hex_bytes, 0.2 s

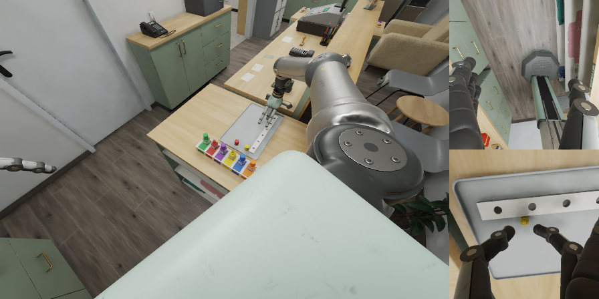R 280 663 674, -3 100 -5, -57 -6 -82, 26, tips 0 -23 145, 23 101 131, 0 21 147, -23 103 129. L -481 323 108, 0 100 0, 79 0 62, 126, tips 0 76 145, 23 -74 147, 0 -74 147, -23 -74 147. Base. Head -38 57. Camera 1577, 0 84 54, 100 0 0

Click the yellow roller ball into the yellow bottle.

7FD8107FE800800800CB8800800800800800800800800800800800800800800800800800800000800800800800800800800800800800800800800800800800800
